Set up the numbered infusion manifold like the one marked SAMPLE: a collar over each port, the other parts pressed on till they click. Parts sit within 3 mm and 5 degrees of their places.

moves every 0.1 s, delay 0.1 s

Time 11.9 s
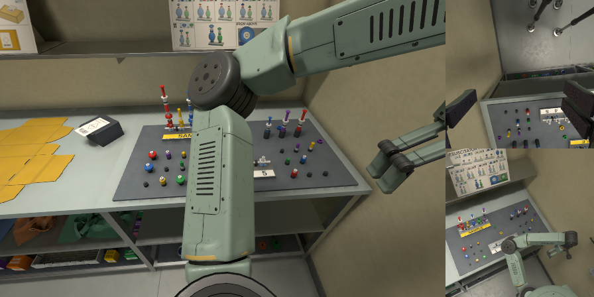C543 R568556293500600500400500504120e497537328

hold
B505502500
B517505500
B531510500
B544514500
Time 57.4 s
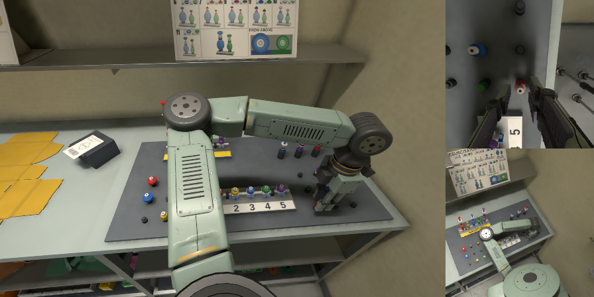C543 R569624327500600500507500400025e479558335

R500506500
hold
R500500500
R500500500500500500483
hold
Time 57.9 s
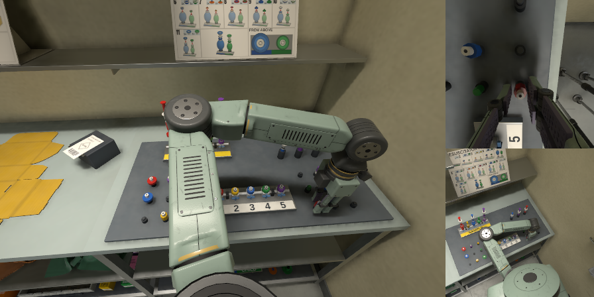C543 R569625327500600500507500400024e479559335

hold
hold
hold
hold
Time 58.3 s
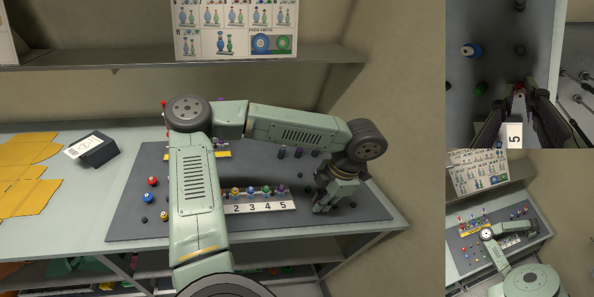C543 R569625327500600500507500400017e479559335

hold
hold
R500495500
R500485500
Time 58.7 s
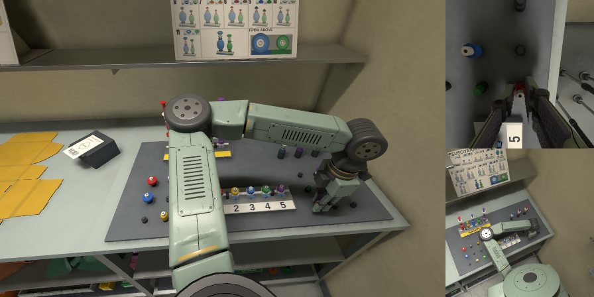C543 R569625327500600500507500400016e479559335

R494478501
R483475502
R469478503
R456482504
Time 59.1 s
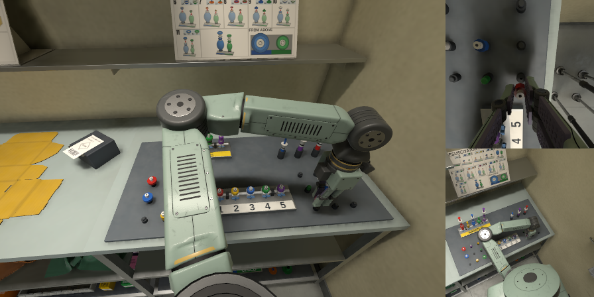C543 R564616328500600501507501400016e471554332

R449487505
R447490505
R446491505
R445491505
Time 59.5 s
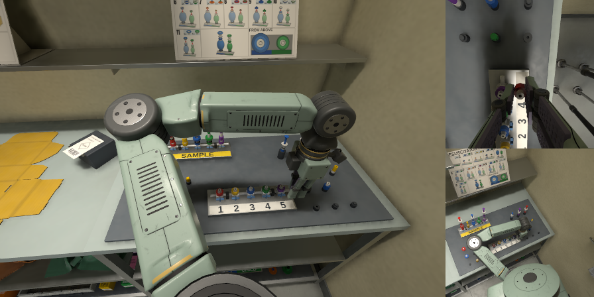C543 R542610330501600501507501400016e449555321

R445491505
R446491506e459512467
R446491505
R446492505e465501458
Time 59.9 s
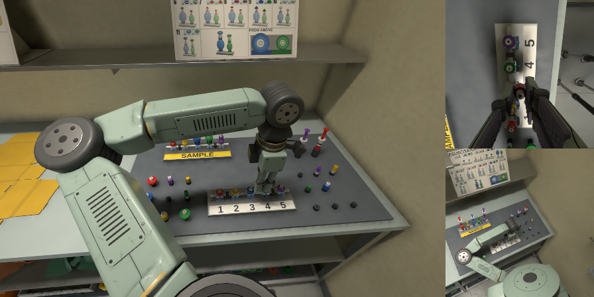C543 R518606333501600501507501400016e430560306

R451494505e472492457
R457496505e478497464
R468500504
R482504502
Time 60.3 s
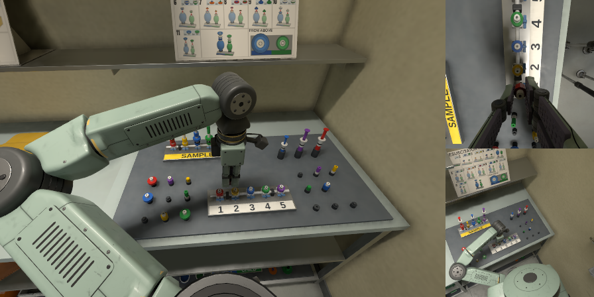C543 R497604335500600500507500400016e419560291

R491506501
R497504500
R499502500
R500501500
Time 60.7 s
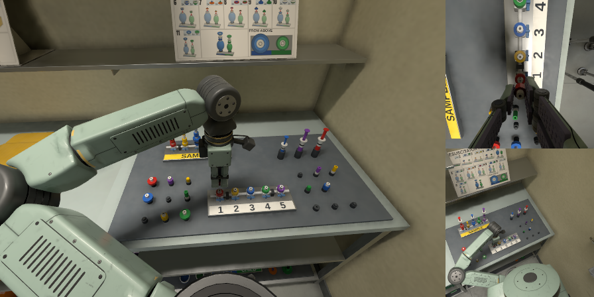C543 R494606335500600500507501400016e418561289

hold
hold
R500508500
R500515500
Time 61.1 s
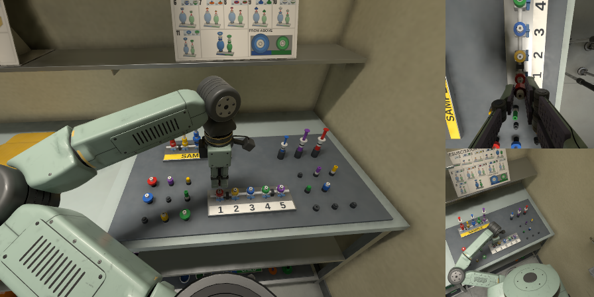C543 R494607335500600500507500400016e418562289

R500515500
R501511500
R500508500
R500507500
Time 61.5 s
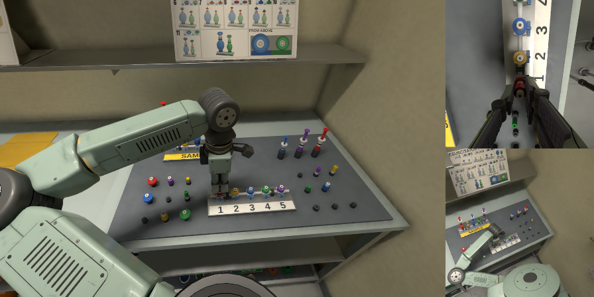C543 R494612335500600500507500400016e417564289

R500509500
R500512500
R500514500
R500514500
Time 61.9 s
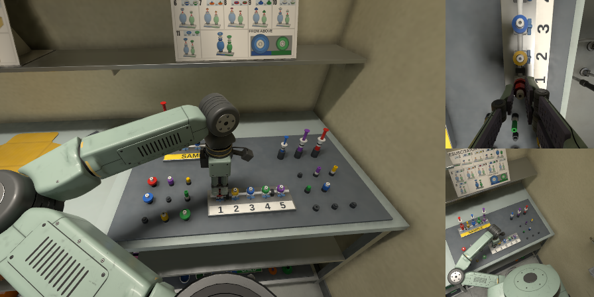C543 R494615335500600501507501400016e417566290

R500514500
R500513500
R500507500
R500501500499500500500
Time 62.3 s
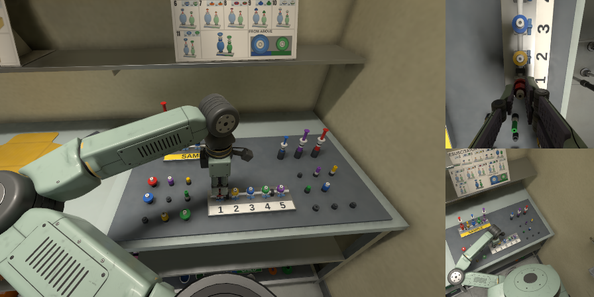C543 R494615335500600501507501400016e417566290

R500499500
hold
hold
R500499500500500500511
hold
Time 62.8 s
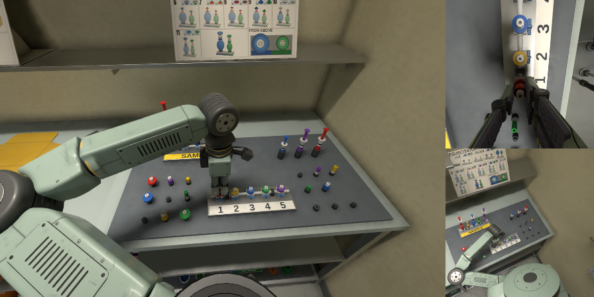C543 R494614335500600500507500400017e417565289

hold
hold
hold
hold
R500493500
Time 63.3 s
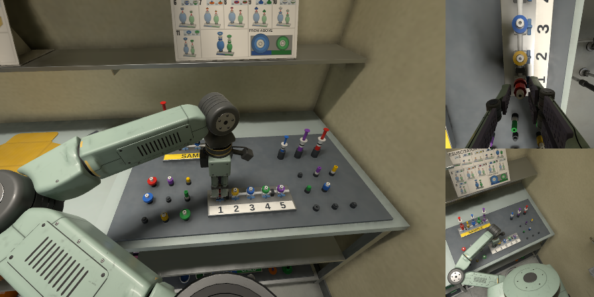C543 R494614335500600500507500400027e417565289

R500481500
R496477498
R487482495e496490485
R476490490e490487468
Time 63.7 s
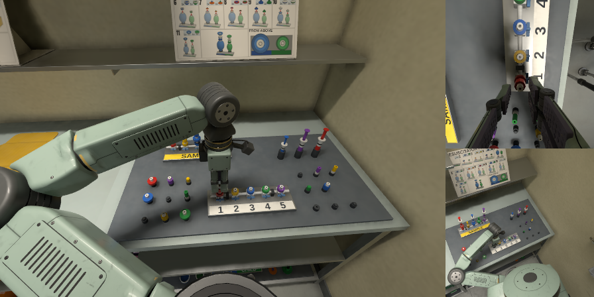C543 R493607334500600500507500400027e417561286

R465500486e485495457
R458507483
R454512482e485510447
R455513482e491502445
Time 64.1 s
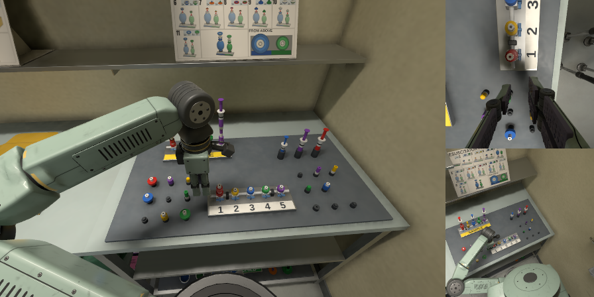C543 R477607328500600501507501400027e410562265

R457513482e494506450
R462513485e496513461
R469514488
R478512491
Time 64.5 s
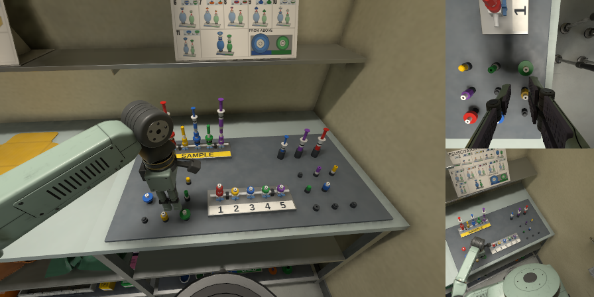C543 R459613321500600501507501400027e408567246

R488509495
R495507498
R499505499
R500502500
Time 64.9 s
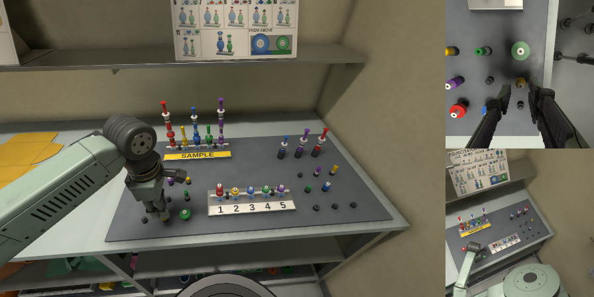C543 R454617319500600500507500400027e407569243

hold
hold
R499512500
R499522500500500500497
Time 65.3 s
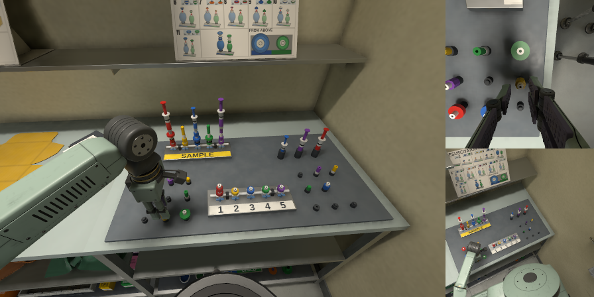C543 R454619319500600500507500400027e407570243

R500520500
R501513500
R500506500
hold
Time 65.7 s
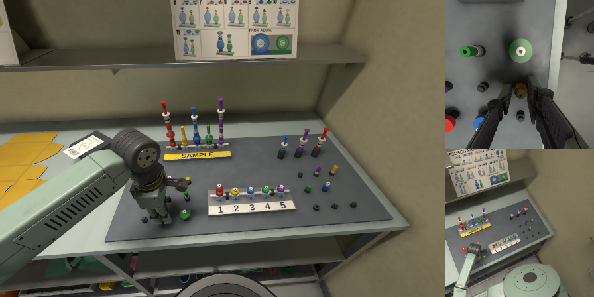C543 R454625319500600500507500400024e407574243

hold
R500500500500500500484
hold
hold
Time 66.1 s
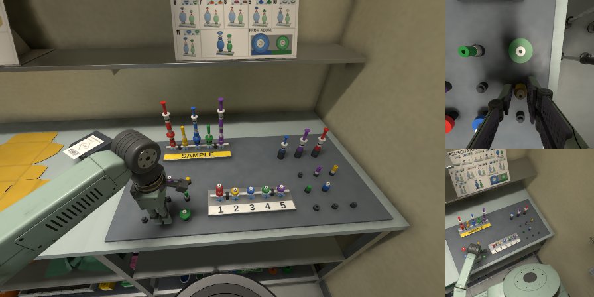C543 R454626319500600500507500400018e407574243

hold
hold
hold
hold
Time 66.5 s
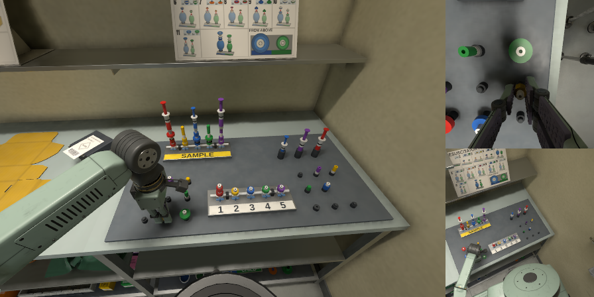C543 R454626319500600500507500400016e407574243

hold
R500498500
R500490500
R501481500
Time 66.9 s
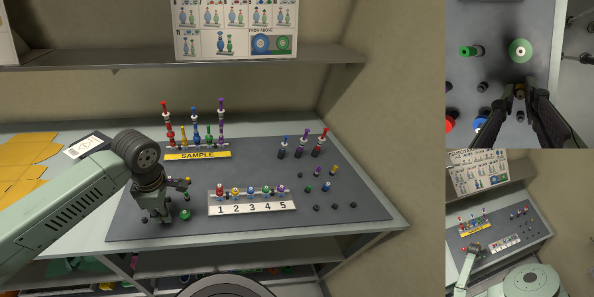C543 R454622319500600500507500400016e407573243

R507472502
R516468505
R528470510
R539476513
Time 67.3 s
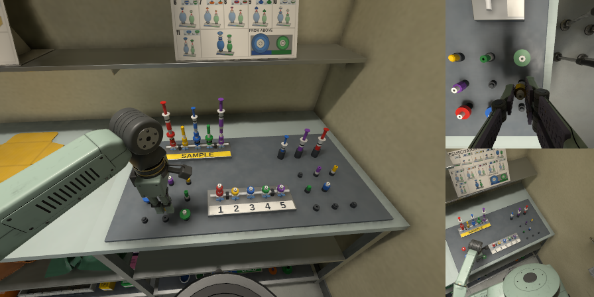C543 R463610322500600500507500400016e408565250

R546481516
R549486516
R549489516
R548490516
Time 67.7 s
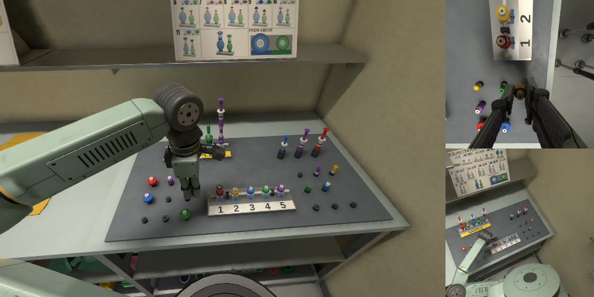C543 R481604328499600500507500400016e413554271

R548491516
R545494515
R539499513e520500542
R530506510e514511535
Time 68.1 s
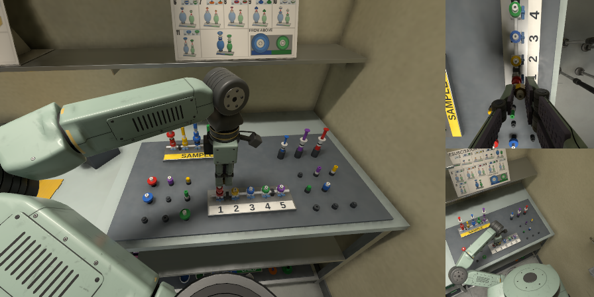C543 R503602335500600500507500400016e423549290

R519510506e508509521
R508509502e504505509
R502506500
R500504500
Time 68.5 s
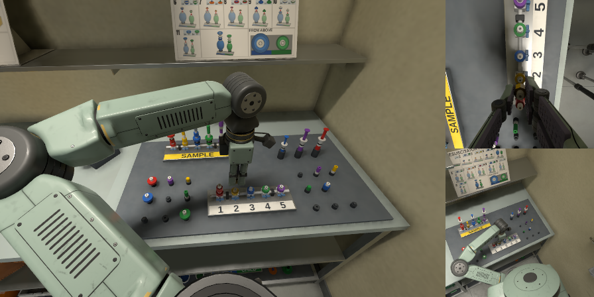C543 R506605336500600500507500400016e426551296

hold
hold
hold
R500508500
R500516500
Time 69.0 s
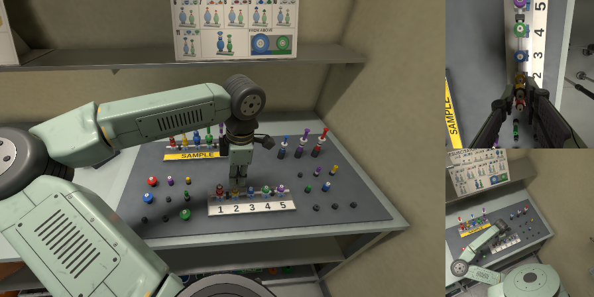C543 R506607336500600500507500400016e425552296

R500516500
R500510500
R500508500
R500507500
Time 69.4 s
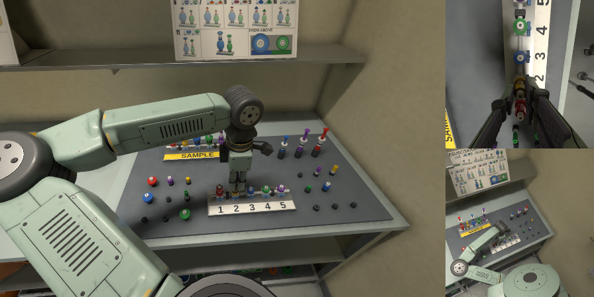C543 R506612336500600500507500400016e425554297

R500508500
R500512500
R500515500
R500515500
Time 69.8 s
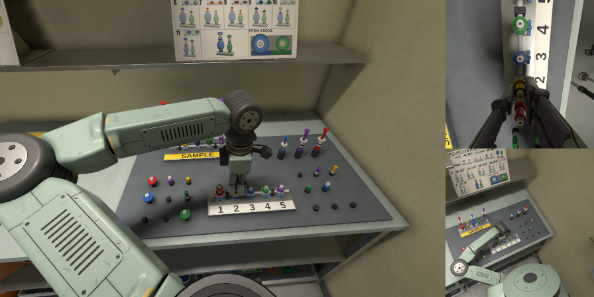C543 R506615336500600501507501400016e425555298

hold
hold
R500507500
R500501500
